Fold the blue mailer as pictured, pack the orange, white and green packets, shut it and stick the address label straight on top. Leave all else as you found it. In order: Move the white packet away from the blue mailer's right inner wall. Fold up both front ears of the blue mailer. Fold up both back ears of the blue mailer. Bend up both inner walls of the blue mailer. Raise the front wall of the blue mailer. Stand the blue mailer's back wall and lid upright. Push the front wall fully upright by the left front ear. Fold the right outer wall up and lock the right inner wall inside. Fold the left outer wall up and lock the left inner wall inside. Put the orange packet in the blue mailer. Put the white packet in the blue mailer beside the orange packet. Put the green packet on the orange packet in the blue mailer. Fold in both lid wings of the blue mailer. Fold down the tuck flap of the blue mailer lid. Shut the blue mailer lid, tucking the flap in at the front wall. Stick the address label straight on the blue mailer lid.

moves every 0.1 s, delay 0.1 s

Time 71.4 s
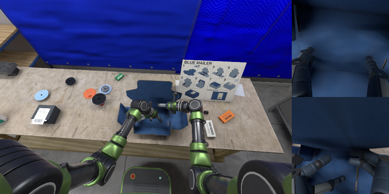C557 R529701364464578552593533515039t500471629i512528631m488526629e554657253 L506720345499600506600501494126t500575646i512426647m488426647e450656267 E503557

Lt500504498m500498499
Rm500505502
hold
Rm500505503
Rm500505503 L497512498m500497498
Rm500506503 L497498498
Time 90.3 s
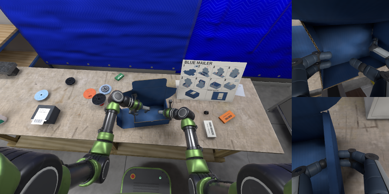C557 R536719362500583555600498503004t500482627i512502627m488504627e553657247 L491706352532595504595469493039t500529629i512474630m488472630e444656266 E503557

R503511501505503498500
R503514501506504497500 Li500495501
R503516501505505496500 Li500495502
Ri500493495 Lm500495503
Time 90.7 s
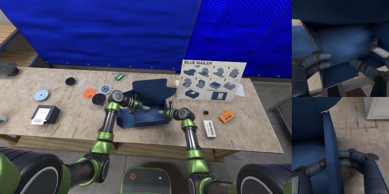C557 R536720363500582557600498503004t500482627i512502627m488504627e553657248 L491706353532595504595469492039t500529629i512473630m488472630e445656267 E503557

hold
Lm500495503
hold
hold
R496516509506500496500t500512494i500496498m500496498 Lm500496503
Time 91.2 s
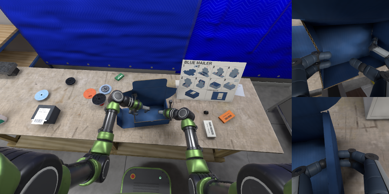C557 R536720363500582557600498503004t500482627i512502626m488504626e553657248 L491706353532595504595469492040t500529629i512472630m488472631e445656267 E503557

R490516515506497496500t500501500i500499500m500499500
R489516517t500499500i500501500m500501500
Rt500498500i500503500m500503500
Rt500498499i500505500m500505500
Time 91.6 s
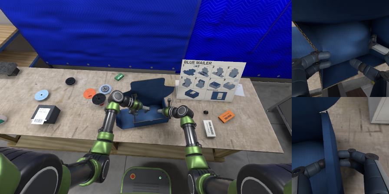C557 R533720367497582557600498508008t500478628i512503626m488504626e552657253 L491706353532595504595469492041t500529629i512470631m488472631e444656267 E503557

Rt500494500i500512501m500512501 Lm500496503
Rt500486504i500520503m500520503 Li500499500
R498516501506502497500t500485505i500520503m500518503
Rt500488505i500514503m500513503 Li500500501
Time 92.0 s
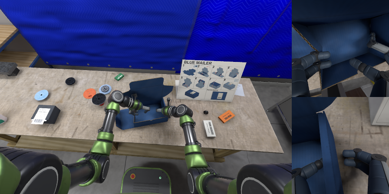C557 R533720368499582557600497507037t500466631i512520629m488521629e552657253 L491706352532595504595469493040t500529629i512470631m488473631e444656267 E503557

Rt500497502 Li500501500
Rt500502500i500503501m500503501
hold
Ri500501500 Lm500494503
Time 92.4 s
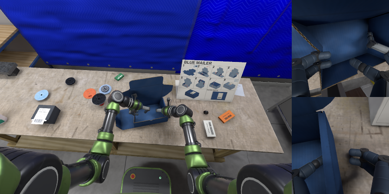C557 R533720368499582557600496508047t500463632i512527630m488527630e552657253 L491706352532595504595469493040t500529629i512471631m488473631e444656267 E503557

Rt500502500m500501500
R497516501506502497500
R497517501507503496500t500502500
R497518501 Lm500493503
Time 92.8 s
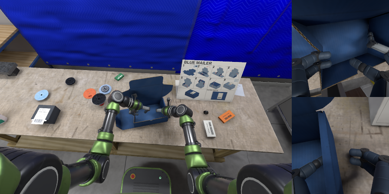C557 R533720368500582557600496507046t500464632i512527630m488528630e552657253 L491706352532595504595468493040t500529629i512473630m488472631e444656267 E503557

R498518500507503496500
Li500498501
Li500497501m500497501
Lm500498501
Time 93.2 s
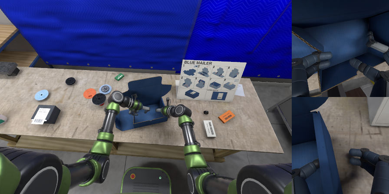C557 R533720368502582557600494506046t500465633i512527630m488528630e552657253 L491706352532595504594468493040t500529629i512474630m488470632e444656267 E503557

R499518499 Li500496502
Lm500499501
hold
Li500495502m500500501
Lm500501500
hold
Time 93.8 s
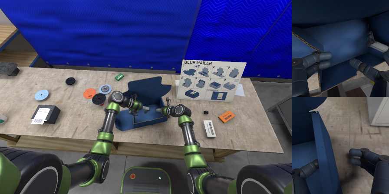C557 R534720368503582557600493505046t500465633i512527630m488528630e552657253 L491706352532595504594468493040t500529629i512474630m488471632e445656267 E503557

hold
R499518499 Li500494502
Rt500501499
hold
Li500493503
hold
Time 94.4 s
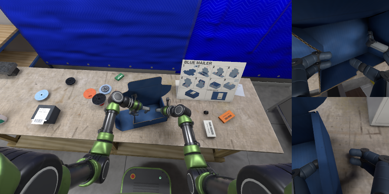C557 R533720368503582557600493505046t500465632i512527630m488528630e552657253 L491706352533594504594468493039t500529629i512473630m488473631e444656267 E503557

R499516499
R499509499
R499503499
R499498499t500502500
R497495501506498500500 Li500492503
R491495504503494502500 Lm500498501
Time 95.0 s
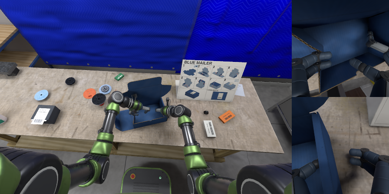C557 R533719367503581558600492505046t500465632i512527630m488528630e552657251 L491706351532595504594468493039t500529629i512473630m488473631e444656265 E503557

R485496508500489504500
R481497511497485506500
R481497511495486506500 Lm500497501
R486498507496490504500
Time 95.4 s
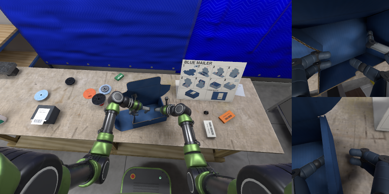C557 R529718369493582557599497516045t500466632i512527630m488528630e552656256 L491706351532594504594468493040t500529629i512470632m488473631e444656265 E503557

Li500495501
Rt500500501 Li500496501
hold
Rt500499500 Li500497501
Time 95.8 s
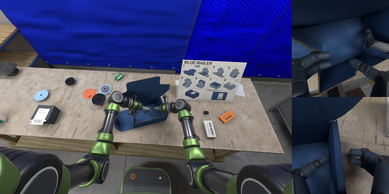C557 R526717370487583554597500522044t500466632i512527630m488528630e552656259 L491706351532595504594468493041t500529629i512470631m488472630e444656265 E503557

Rt500499500
hold
Rt500499500 Li500498501
R501501500
hold
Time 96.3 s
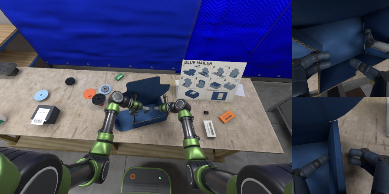C557 R526717370487583554597500523046t500465632i512527630m488528630e552656259 L491706351532595504594468493041t500529629i512470631m488472630e444656265 E503557

Li500499501
R500500499 Lm500497502
hold
hold
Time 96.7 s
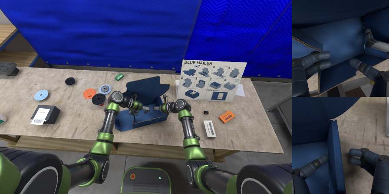C557 R526717370487583554597500522046t500464632i512527630m488528630e552656259 L491707351532595504594468493041t500529629i512470632m488473630e444656265 E503557

Li500501499
hold
Li500502499
hold
Lm500496503
Lm500495503
Rt500501500
hold
hold
hold
Lm500494503
hold
hold
hold
hold
Lm500494503
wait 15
R496500503500496502500i500495500m500495500
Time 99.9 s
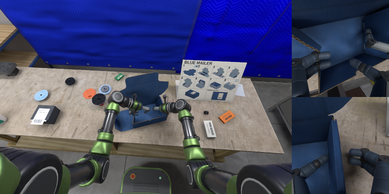C557 R526718370487583554597500522046t500465632i512527630m488528630e552656259 L491706351532595503594468493040t500529629i512472631m488472631e444656265 E503557

R492499506499493505500
R492499506499492506500m500495500
R494499505499494506500i500495500m500495500
R497500501499496504500i500495500m500495500
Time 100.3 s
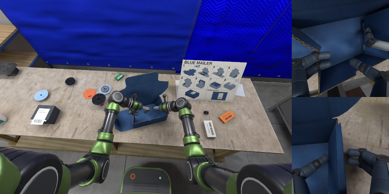C557 R524717372481583553596504528041t500465632i512523630m488523630e552656262 L491706351532595503594468493040t500529629i512472631m488472631e444656265 E503557

R498500500i500495500m500495500
R499501500i500495500m500495500
Ri500495500m500495500
Ri500500501m500495500 Lm500495503
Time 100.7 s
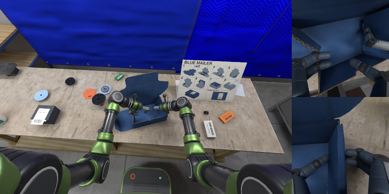C557 R524718372477583552595507531035t500465632i512518630m488518630e553655264 L491706351532595503594468493040t500529629i512472631m488472631e444656265 E503557

Rt500505498i500498499m500498499
Rt500516494i500492496m500493496
Rt500524489i500486492m500487492
R499500499t500522489i500485492m500486492
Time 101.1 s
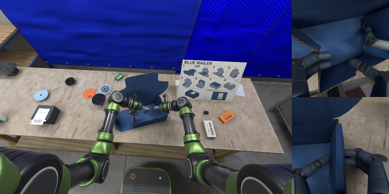C557 R524718372477583551595507531018t500476628i512511628m488512628e553655264 L491707351532595503594468493041t500529629i512472631m488470632e444656265 E503557

Rt500517489i500485493m500484493
Rt500511493i500487497m500487497 Lm500502498
Rt500512493 Lm500504497
Ri500488496m500488496
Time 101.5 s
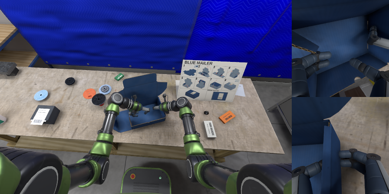C557 R524718371478583552595507531005t500482626i512504626m488504626e553655263 L491708350534594503594466493041t500529629i512472631m488470632e444656264 E503557

Rt500515491i500488495m500488495
R500498499t500516490i500488494m500487494
hold
R500497498
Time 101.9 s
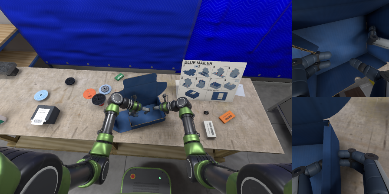C557 R524718372478583552595507530004t500481627i512502628m488502628e553655263 L491708350534594503594466493040t500529629i512472631m488471631e444656264 E503557

Rt500518490i500488493
hold
Li500499500
Ri500487492m500487492
hold
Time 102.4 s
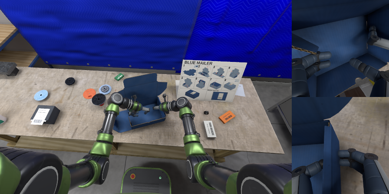C557 R524718371478583552595507530004t500481628i512502628m488503628e553655263 L491708350534594503594466493040t500529629i512472631m488471631e444656264 E503557

L501495498
L501485495
L502476493
L501469493
L501467495
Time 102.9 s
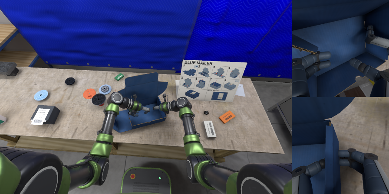C557 R524718371478583552595507530004t500481628i512502629m488502629e553655263 L491704349534594503594466493040t500529629i512472631m488471631e444656262 E503557

Rt500516490i500486490m500487490 L500466496
R501500498 L500471499
R503499497500502500500 L498481501
R506499494500504500500 L497491503500501500500
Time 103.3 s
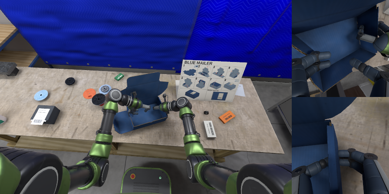C557 R524718371477583552595507531003t500482628i512502629m488502629e553655263 L491694348534594503594466493041t500529629i512472631m488471631e444656263 E503557

R510499491500507501500 L495497503
R513499486500510501500 L495499503
R517499483500513501500 L495500504
R519499481500515500500 L495500504500501500500
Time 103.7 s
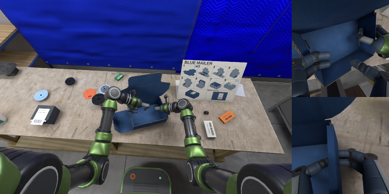C557 R527718369481583553597507523003t500482628i512502629m488502629e553656257 L490693350534594503594466493041t500529629i512472631m488471631e444656264 E503557

R520499479500515500500 L495500504
R518500479500515500500 L495500504
R517500481500514500500t500516491i500486489m500486489 L495501504500501500500
R514499484500512500500 L495501504
